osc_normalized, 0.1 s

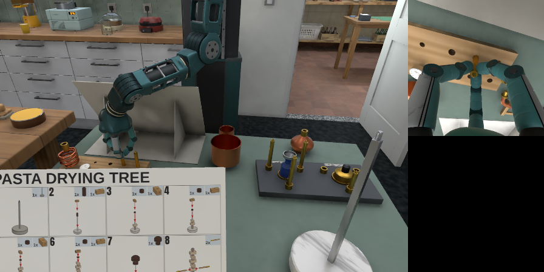R 236 -287 67, 0 0 -100, 38 92 0, 5, tips 0 -14 149, 8 5 148, -9 5 148. Base. Camera 935 -8 550, -86 -2 -51, -2 100 -1

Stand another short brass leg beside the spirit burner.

[0.000, -0.001, 0.023, 0.000, 0.000, 0.000, 0.89, 0.000, 0.000, 0.000, 0.000, 0.000, 0.000, 0.000, 0.000, 0.000, 0.000, 0.000, 0.000]
